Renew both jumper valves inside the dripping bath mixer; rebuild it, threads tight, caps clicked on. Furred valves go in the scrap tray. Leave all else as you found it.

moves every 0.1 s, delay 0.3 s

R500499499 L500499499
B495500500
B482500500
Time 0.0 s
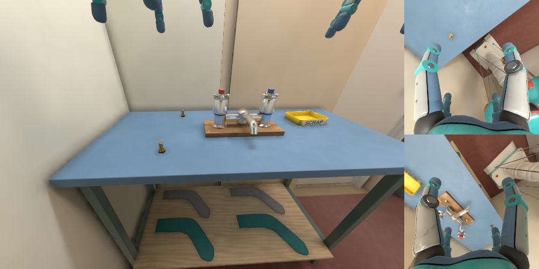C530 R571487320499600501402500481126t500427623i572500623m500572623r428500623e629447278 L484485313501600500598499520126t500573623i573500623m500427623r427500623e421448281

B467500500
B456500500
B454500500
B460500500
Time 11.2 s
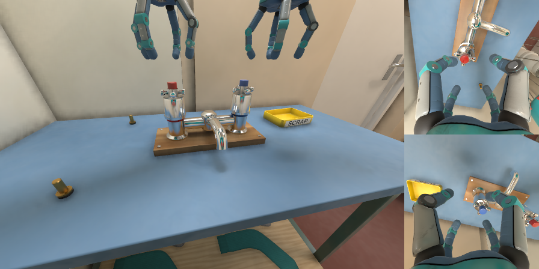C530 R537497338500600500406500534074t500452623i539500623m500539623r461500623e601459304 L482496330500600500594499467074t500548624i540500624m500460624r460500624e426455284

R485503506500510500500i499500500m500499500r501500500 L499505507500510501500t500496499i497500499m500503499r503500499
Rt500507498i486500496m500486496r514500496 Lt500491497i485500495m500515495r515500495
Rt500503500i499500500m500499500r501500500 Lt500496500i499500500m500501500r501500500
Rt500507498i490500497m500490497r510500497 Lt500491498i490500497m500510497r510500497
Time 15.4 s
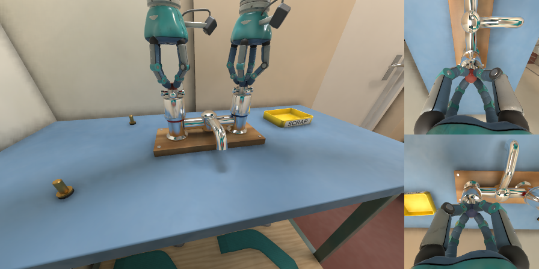C530 R528511342500600500417500556015t500487623i513500622m500515622r485500622e591466309 L483511334500600500583500444014t500513622i515500622m500485622r487500622e429459285

Rt500522485i473500481m500469478r530500479
hold
Rt500522486 Le502498500
hold
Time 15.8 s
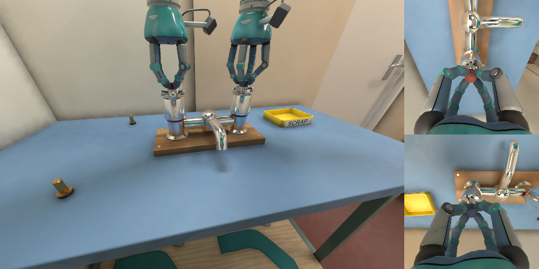C530 R527511342500600500417500556015t500487623i513500622m500515622r485500622e591466309 L483510334500600500583500444014t500513622i515500622m500485622r487500622e431450284

Rt500523484i471501479m500468476r532501477
Rt500522485i473501481m500469478r530501479
R500497499i473501481r530501479 L499498500
R499494499i473501481r530501479 L499495500
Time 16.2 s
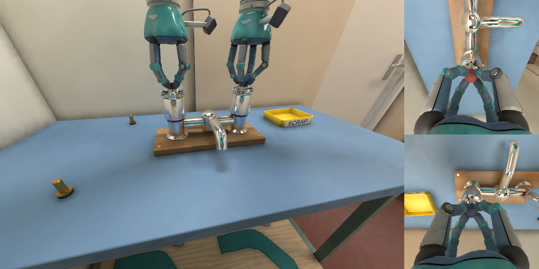C530 R527511342500600500417500556015t500487623i513500622m500515622r485500622e591466309 L483510334500600500583500444014t500513622i515500622m500485622r487500622e432448283

R499491499 L499492500
R499489499t500525483i470501478m500466474r533501475 L499489499
R500486499t500527480i467501473m500463469r536501471e500491499 L498484498
R501480499i467501474r536501471e500488499 L497480498
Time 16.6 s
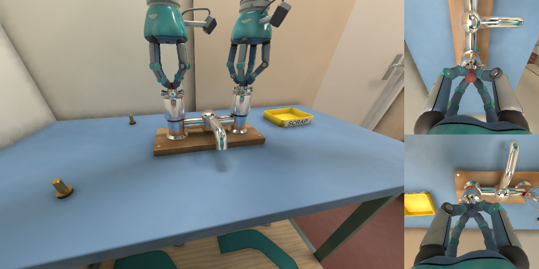C530 R527510342500600500417500556015t500487623i514500622m500515623r485500622e591466309 L483510334500600500583500444014t500513622i515500622m500485622r487500622e432448283

R503480488i467501474r536501471e504489498 L490484491
R506486472i467501474r536501471e514493495 L477494479
R507501462 L468508473
R507515461t500522486i474501483m500469478r530501480 L468516474
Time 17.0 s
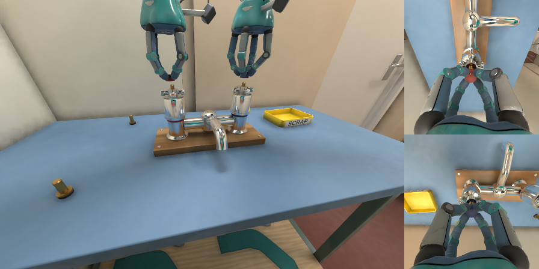C530 R527505342500600500417500556015t500487622i513500622m500515622r485500622e591463309 L482505334500600500583500444014t500513622i515500622m500485622r487500622e431446282

R508528465i474502483r530501480 L472524476
R507534470i474502482r530502479 L475528478
R505537473t500523484i472502480m500467475r532502477 L477533481
R504539477i472502480r531502477 L481536484t500474480i462499466m501538466r536499468
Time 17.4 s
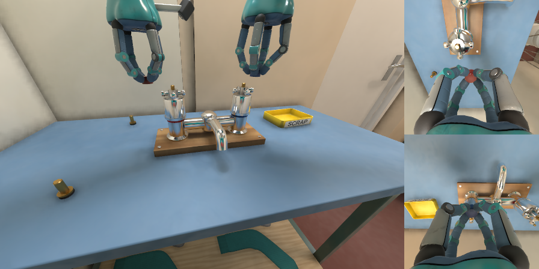C529 R530505328500600501417500556015t500487622i513500622m500515622r485500622e598462306 L470507325500600500583500444014t500513622i515500622m500485622r487500622e415442279

R504541482i472502480r531502477 L485539487
R503543487i472502480r531502477 L489540489e494517502
R502542491i472502480r531502477 L492540492
R502540493i472502480r531502477 L496539494
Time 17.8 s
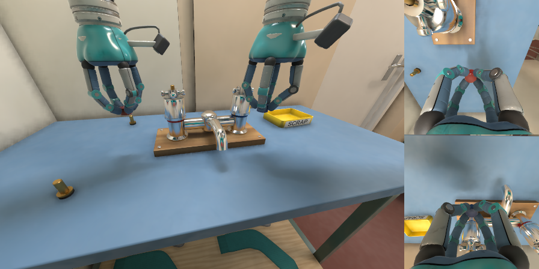C530 R532521317500600500417500556015t500487623i513500622m500515622r485500623e603470304 L460522317500600500583500444014t500513622i515500622m500485622r487500622e404447277

R501532496i472502480r531502477e500516498 L498532497
R500523498i472502480r531502477e499510499 L499523499
R500515499i472502481r531502477 L500515499t500474481i462499466m501538466r536499468
R500509499i472502481r531502477 L500508499i462499466m501538466r536499468
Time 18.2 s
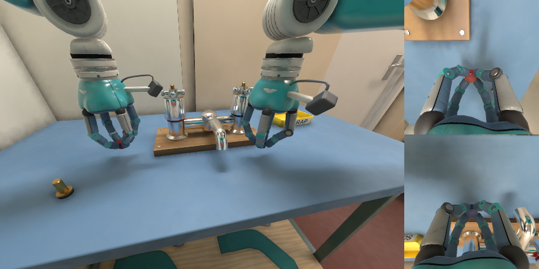C530 R533540313500600500417500556015t500487622i513500622m500515622r485500623e604481303 L456540314500600500583500444014t500513622i515500622m500485622r487500622e402455278

Ri472502481r531502477 L500503499i462499466m501538466r536499468
R500500499i472502481r531502477 Li462499466m501538466r536499468
Ri472502481r531502477 Li462499466m501538466r536499468
Rt500524484i472502481r531502477 Li462499466m501538466r536499468
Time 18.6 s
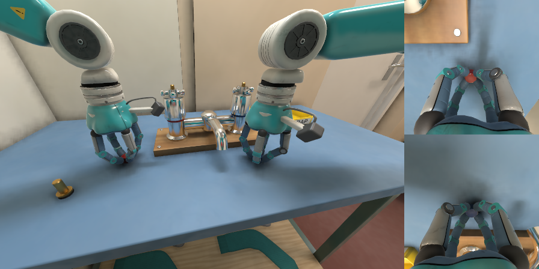C530 R533548313500600500417500556015t500487622i513500622m500515622r485500623e603484303 L456548313500600500583500444014t500513622i515500622m500485622r487500622e403460279

Rt500523485i473502482m500468477r530502479 Lt500475482i463499468m501537468r535499470
Rt500512494i486501493m500483491r516501492 Lt500487493i479499488m501521488r519499489
R500498499t500499500i500500501m500499500r500500501 Lt500501500i499500500m500501500r501500500
Rt500498500i501500500m500501500r499500500 Lt500502500i501500500m500499500r499500500
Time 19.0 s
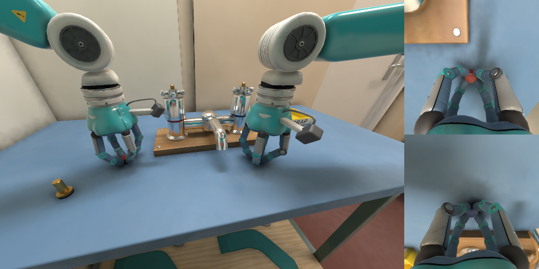C530 R533548313500600500417500556015t500487622i513500622m500515622r485500623e603484303 L456548313500600500583500444014t500513622i515500622m500485622r487500622e403460279

Rt500497500i503500500m500502500r498500500 L500498499t500502500i502500500m500498500r498500500
R501494500t500497499i503500499m500503499r497500499 L500494499t500503499i503500499m500497499r497500499
R501488500t500491499i509500499m500509499r491500499 L501488499t500509500i509500500m500491500r491500500
R500478500t500489500i511500500m500511500r489500500 L501478500500501500500t500511500i511500500m500489500r488500500
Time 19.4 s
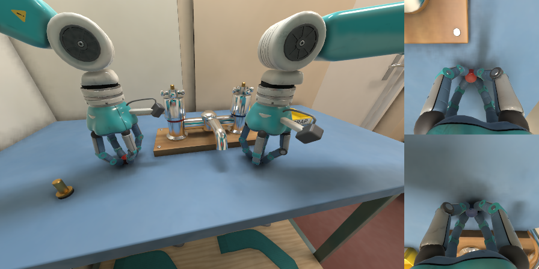C530 R533548313500600500417500556019t500485623i515500623m500517623r483500624e603484303 L456548313500600500583500444019t500515623i517500623m500483623r485500623e403460279

R500466500m500508500r492500500 L501466500t500509501i508500501m500492501r490500501
R499457502m500504501 L502457502i504500500
R499454504500501500500 L505454503
R498454509 L508453506
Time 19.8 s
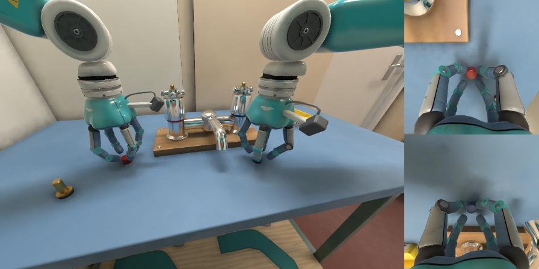C530 R533543313500600500417500556033t500477622i522500622m500524622r477500623e604482303 L456543313500600500583500444033t500523622i523500623m500476623r478500622e402457278

R498455513 L512454510
R496457518 L517456513e519481502
R495459522 L522460516e525483504
R494463527 L526464520
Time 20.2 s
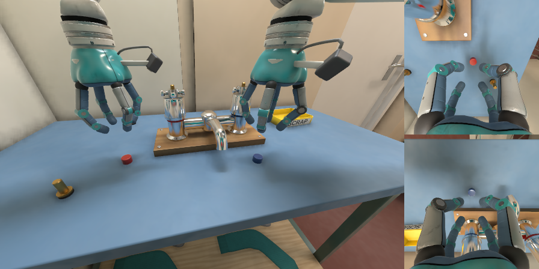C530 R533525315500600500418500557042t500472623i527500623m500528623r473500623e604472304 L458524315500600500582500443041t500527623i527500623m500473623r473500623e402448276

R493468533 L529470523
R492478538 L532479525
R491490540 L535490527
R493504532501501500500 L529505522
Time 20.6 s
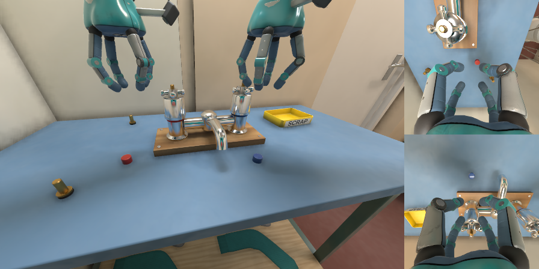C530 R531507325500600500418500557042t500472623i527500623m500528623r472500623e599464306 L467507322500600500582500443041t500527623i527500623m500473623r472500623e412441278

R497517518e492506503 L517518512501501501500
R499518506 L506517504
R500508500 L501507500
hold
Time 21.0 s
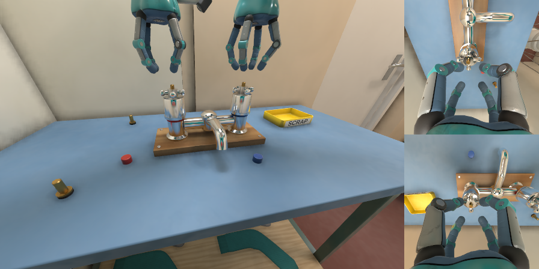C530 R527503340500600500418500557042t500472623i527500623m500528623r472500623e591462309 L481503333500600499582499443041t500527623i527500623m500473623r472500623e430444282

R500499499500500500500
hold
hold
hold
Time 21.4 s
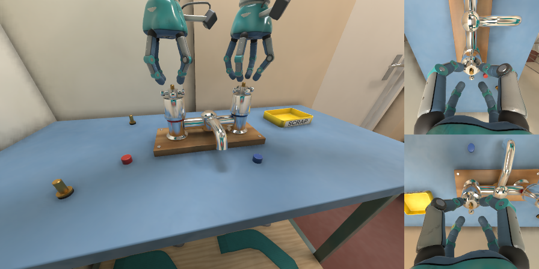C530 R527508342500600500418500557042t500472623i527500623m500528623r472500623e590464309 L483508334500600500582500443041t500527623i527500623m500473623r472500623e432447283

R500500498m500499500 L500500499m500501500r501500500
R501507498t500505500i496500500m500494500r504500500 L500508499t500495500i496500500m500505500r505500500
R501515498 L500515499
R501514499i496500500m500494500r504500500 L501515499i496500500m500506500r505500500
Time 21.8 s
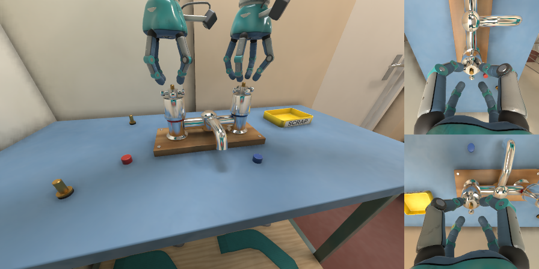C530 R527508342500600500418500557042t500472623i527500623m500528623r472500623e590464309 L482508334500600500582500443041t500527623i527500623m500473623r472500623e432447283

R500509499t500505500i496500500m500494499r504500500 L501509499t500495500i496500500m500506500r505500500
Rt500504500i496500500m500494499r504500500 L500503498t500495500i496500500m500506500r505500500
Rt500504500i496500500m500495500r504500500 Li496500500m500506500r505500500
Rt500505500i495500500m500495500r505500500 Lt500495500i495500500m500506500r505500500
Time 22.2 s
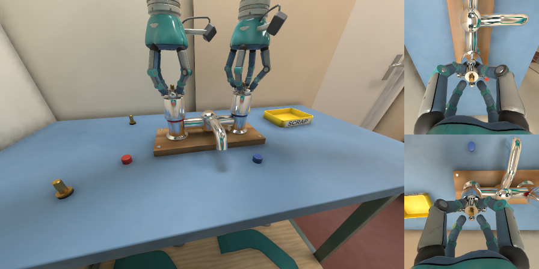C530 R527514342500600500418500557031t500477623i524500623m500522623r476500623e591467309 L483514334500600500582500443031t500523623i524500623m500478623r477500623e432450283

Rm500496500r505500500 Lt500495500i495500500m500506500r505500500
Ri495500500m500499500r505500500 Lt500501500i495500500m500501499r505500500
Rt500499500i495500500r501500500 Lt500501500i501500500r506500500
Ri495500500m500500499 Lt500495498i494500498m500508497r505500498
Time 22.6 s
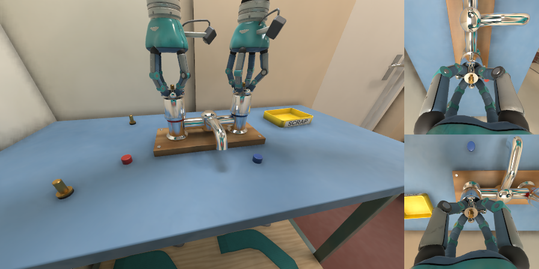C530 R527514342500600500418500557022t500482623i519500623m500517623r481500623e591467309 L482514334500600500582501443021t500518623i519500623m500483624r483500623e432451284

R500498499t500504498i497500498m500494498r505500498 L500498499t500488495i486500493m500517492r513500492
R501490499t500510496i489500494m500487494r513500494 L500489500t500485493i480500490m500522489r518500489
R501479499t500511496i488500494m500486494r514500494 L500479500t500488494i483500491m500518491r514500491
R501467499t500511495i487500493m500485492r516500492 L499467500m500516492r513500493
R505463500i487500493m500484492r517500492 L495463501t500487494i482500491m500518491r515500492
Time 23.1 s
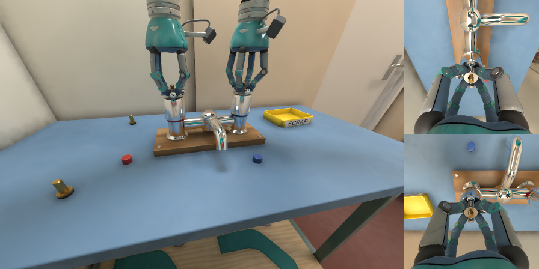C530 R527514342500600500418500557021t500482623i516500623m500517623r481500624e591467309 L482514334500600500582500443018t500516623i519500624m500485623r486500623e432450284

R520474500t500511495i486500493r518500491 L482479504t500486493i481500490m500518490
R534492500t500513493i485500491m500482490r520500489 L469500507t500485492i479500488m500520488r517500490
R539511500t500514492i483500490m500480489r522500488 L464517509499500500500t500484491i478500487m500522487r518500489
R537522500t500515492i482500490m500479488r523500487e532508487 L466524509
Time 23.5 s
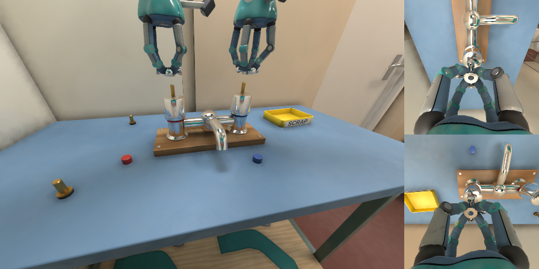C530 R529501342500600500418500557018t500484623i514500622m500515623r482500623e591462309 L481502335500600501582501442017t500516623i518500623m500486623r486500622e431445282

R533530500 L469529507i478500488r518500490
R529534499 L471531505
R524538499 L475534505
R520539500 L477535505
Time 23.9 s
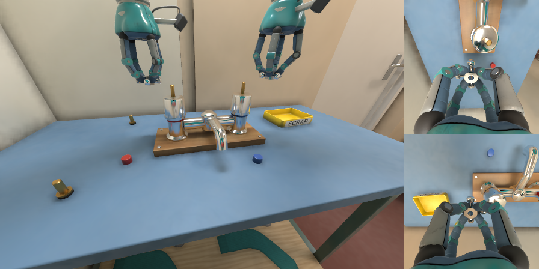C530 R545507342500600500418500557017t500484623i514500622m500515623r482500623e603463304 L466510339500600500582500443017t500516623i518500623m500486623r487500622e422449282

R515541499 L481537504
R512542499500500500500 L484538503e496521502
R508541499 L490538502e500520502
R504537499i484500491e500515499 L494536501r517501490
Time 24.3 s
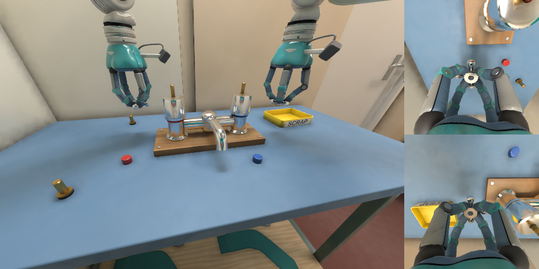C530 R555525343500600500418500557017t500484623i514500622m500515623r482500623e612470299 L455526342500600500582500443017t500516623i518500623m500486623r487500622e416457283

R502528498 L497529499
R500519499 L499519499
R500512498 L500511499
R500506499 L500505499i478501488r517501491
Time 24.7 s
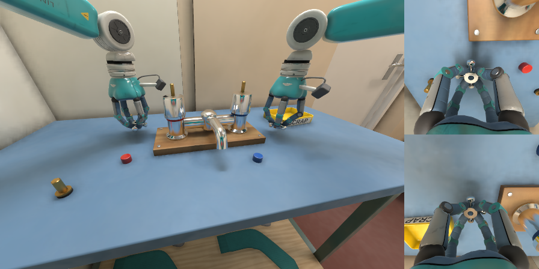C530 R558542343500600500418500557017t500484623i514500622m500515623r482500623e613478298 L450542343499600499582500443017t500516623i518500623m500486623r487500622e415466283

L500501499
R500499499 Li478501488r516501491
hold
Li478501488r516501491
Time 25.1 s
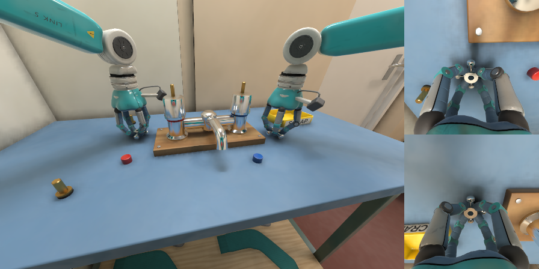C530 R558547343500600500418500557017t500484623i514500622m500515623r482500623e613481298 L450547343499600500582500443017t500516623i518500623m500486623r487500622e416470284

Rt500511494i488500494m499484492r518500491 Lt500487494i483501492m500517491r513501494
Rt500504498i496500498m500494497r506500497 Lt500496498i494500497m500506497r504500498
Rt500499500i501500500m500501500r499500500 Lt500501500i501500500m500499500r499500500
Rt500498500i502500500m500502500r498500500 Lt500502500i502500500m500498500r498500500
R500497499t500497500i503500500m500503500r497500500 L500497499t500503500i503500500m500497500r497500500
R500492500t500496500i504500500m500504500r496500500 L500492499t500504500i504500500m500496500r496500500
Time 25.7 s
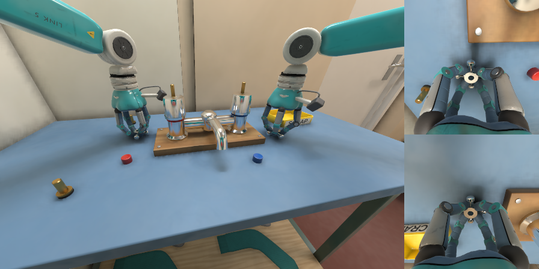C530 R558547343500600500418500557018t500484623i514500622m500515623r482500623e613481298 L450547343500600500582500443017t500517623i518500623m500486623r486500623e416470284

R500484500t500488500i513500501m500513500r488500500 L500484500t500512500i512500500m500486500r487500500
R500472499t500481500i520500501m500520500r481500500 L501472500t500519500i519500500m500479500r479500500
R498462499t500482500i520500501m500520500r483500500 L502462499t500518500i517500500m500479500r479500500
R493456499 L505453498
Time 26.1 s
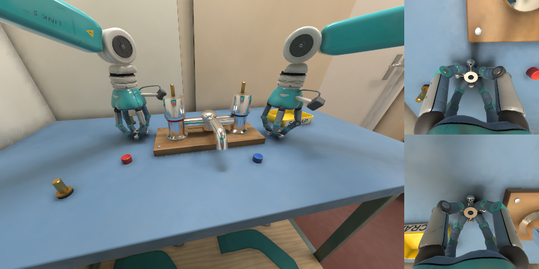C530 R558546343500600500418500557025t500480623i517500622m500518623r479500623e613480298 L450546343499600500582500443024t500520623i522500623m500482623r483500623e416469284

R489454499i508500500 L508449497500499500500
R483454499500499500500 L515448495
R477456499 L521450494
R472459499e479482512 L528455492r499500500
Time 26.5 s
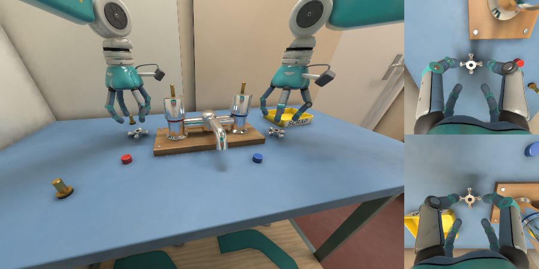C530 R556531343500600500418500557063t500461623i537500624m500538623r461500624e613474298 L451531343500600500582500443064t500539624i539500624m500462624r463500623e414460283

R468462498 L534460490
R465467498 L541468488
R462475498 L544480487
R465494498 L541501489
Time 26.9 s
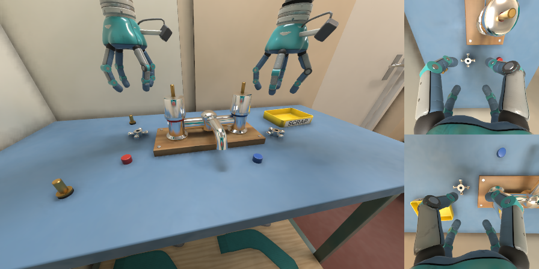C530 R547513342500600500417500556067t500460623i540500623m500541623r460500623e607467302 L460511340500600500582500443068t500541624i541500623m500459624r460500623e418450282

R471513498 L532521491500499500500
R484525499 L518529494
R495526499 L506527497
R500516499 L501516498
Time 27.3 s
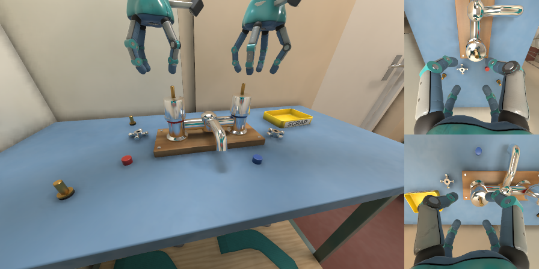C530 R531505342500600500417500556067t500460623i540500623m500541623r460500623e594463308 L478503335500600500582500443068t500541624i541500623m500459624r460500623e429446282

hold
L500499499
hold
hold
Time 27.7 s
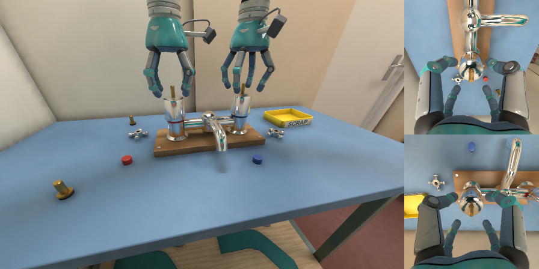C530 R527514342500600500418500557067t500460623i540500623m500541623r460500623e591468309 L483514334500600500583500444068t500541624i541500623m500459624r460500623e432451284

hold
R500508499t500505500i495500500m500495500r505500500 L500507499t500494500i495500500m500505500r505500500
R500517499 L500515499
R500516499500499500500t500505500i495500500m500495500r505500500 L500515499i495500500m500505500r505500500
R500509499t500505500i494500500m500495500r506500500e501501500 L500509500t500494500i494500500m500506500r505500500
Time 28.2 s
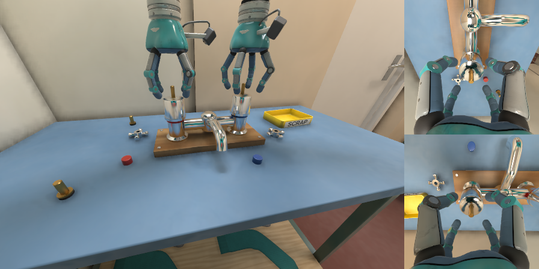C530 R527515342500600500418500557067t500460623i540500623m500541623r460500623e591468309 L483515334500600500583500444068t500541624i541500623m500459624r460500623e432451284

Rt500505500i494500500m500495500r506500500 L500504499t500494500i494500500m500506500r505500500e501502500
R501499499t500505500i494500500m500495500r506500500 Lt500494500i494500500m500506500r505500500e501497499
Rt500505500i494500500m500495500r506500500 Lt500499500i494500500m500506500r505500500
Rt500503500i499500500m500495500r501500500 Lt500500499i499500499m500503499r505500500
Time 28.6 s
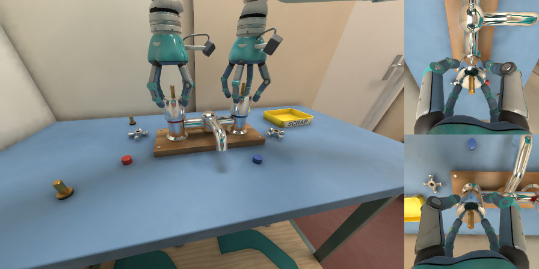C530 R527520342500600500417500556057t500465623i535500624m500536623r465500624e591470309 L482520334500600500583500444057t500534624i536500624m500464624r464500623e432454284

R500499499t500504499i493500498m500494499r507500498 Lm500501499r505500500
Rt500510497i485500495m500486496r515500495 Lt500491497i491500497m500509497r507500497
Rt500515494i477500491m500479492r523500491 Lt500485495i481500494m500517494r515500494
R500497499t500515494i477500491m500478491r523500491 L500497499t500482494i474500491m500524491r521500491
R500489499 L500488499
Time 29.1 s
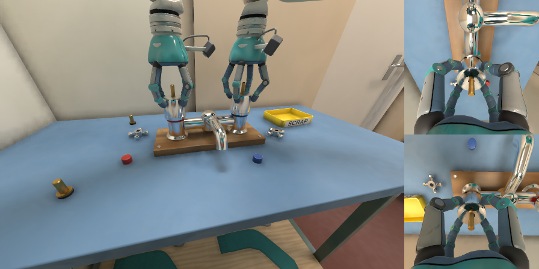C530 R527520342500600500417500556049t500470624i531500624m500532623r469500624e591470309 L482520334500600500583500444050t500532623i533500623m500468623r470500624e432453284

R500478499500501500500 L500478499500501500500i476500491
R500467499500506500500 L500467499500505500500
R500459499500511500500 L500459500500509500500
R500454499501513500500 L499453499500511500500
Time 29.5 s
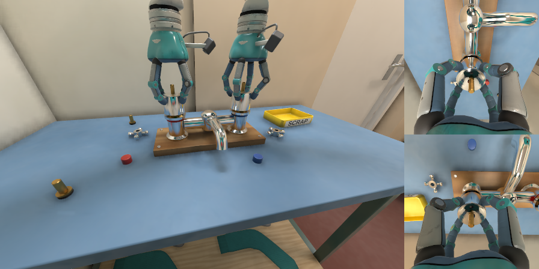C530 R527518342500600500417500556046t500471623i529500623m500531623r470500623e591469309 L482518334500600500583500444046t500529623i531500623m500470623r471500622e432453284

R503455497501513500500 L498454494500512500500
R513472486500514500500 L491471478500512500500
R524492475500514500500 L484494463500512500500
R529511470499513500500 L482512457500512500500
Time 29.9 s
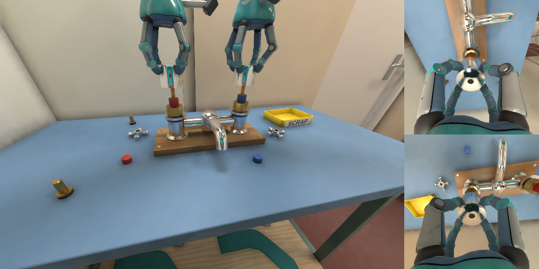C530 R527501342500600500427499568046t500471623i529500623m500531623r470500623e590461309 L482500334500600500574500433046t500529623i531500623m500470623r471500622e432445282

R528522471499513500500 L483522457500512499500
R527529473500513500500 L483528460499512500500e467503492
R524532475500513500500 L484531462499512500500e473505493
R522535477500513500500 L486533465499512500500e478508495
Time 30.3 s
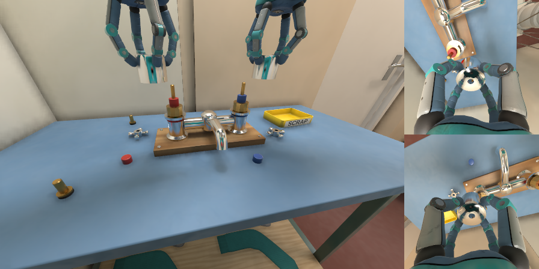C530 R537500332500600500442500581046t500471623i529500623m500531623r470500623e601459305 L476500319500600501561501421046t500529623i531500623m500470623r471500622e419439279

R520537479499513500500 L487536468500511500500m501523491
R517539483499513500500 L488540472500511500500m501523491
R514541485500513500500 L491542476499512499500m501523491
R510540489500513500500 L494540483499512499500m502523491
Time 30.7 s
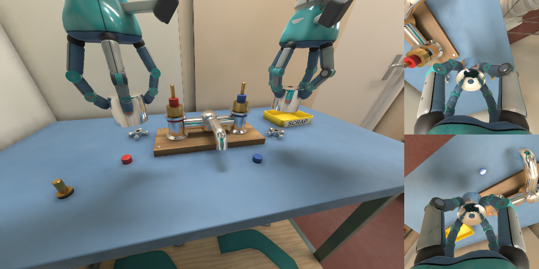C530 R547515322500600501459499591046t500471623i529500623m500531623r470500623e614465298 L469515304500600500546500411046t500529623i531500623m500470623r471500622e406441276

R506537493500513500500 L496536489500512500500m502523491
R503529496500513500500e500512499 L498528495500512500500m502523491
R501520498500513500500 L500520498500511500500m502523491
R500511499 L500511499500507500500m502523491
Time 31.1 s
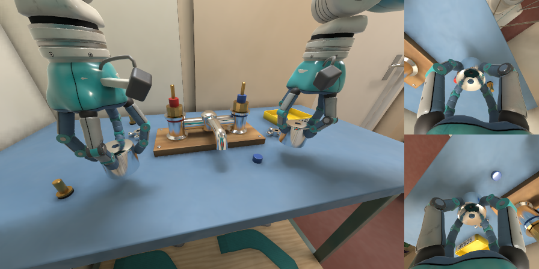C530 R552533317500600500478500598046t500471623i529500623m500531623r470500623e620472293 L465533296500600500530500405046t500529623i531500623m500470623r471500622e401450277

R500506499 L500506498m502523491
L500502499m502523491
Lm502523491
Lm502523491
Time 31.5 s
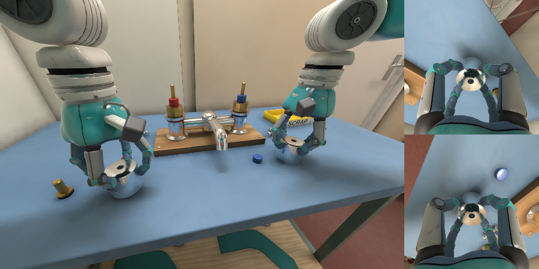C530 R553542316500600500492500600046t500471623i529500623m500531623r470500623e620476293 L465541295500600500517500401046t500529623i531500623m500470623r471500622e402457278

R500499499500501500500 Lm502523491
Lm502523491
Lm502523491
Rt500511496i483501494m500484494r517501494 Lt500488496i481500493m502518494r515500494
Rt500504499i494500499m500494499r506500499 Lt500496499i493500499m501506499r505500499
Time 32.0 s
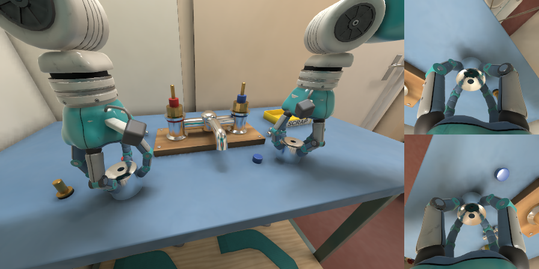C530 R553542316500600500493500600046t500471623i529500623m500531623r470500623e620477293 L465542295500600500517500401046t500529623i531500623m500470623r471500622e402457278

R500498500t500499500i501500500m500501500r499500500 Lt500501500i501500500m500499500r499500500
Rt500498500i502500500m500502500r498500500 Lt500502500i502500500m500498500r498500500
R500497499t500497500i503500500m500503500r497500500 L500497499t500503500i503500500m500497500r497500500
R500492499t500496500i504500500m500504500r496500500 L500491499t500504500i504500500m500496500r496500500
R500485499501501500500t500495500i505500500m500505500r495500500 L500484500500501500500t500505500i504500500m500495500r495500500
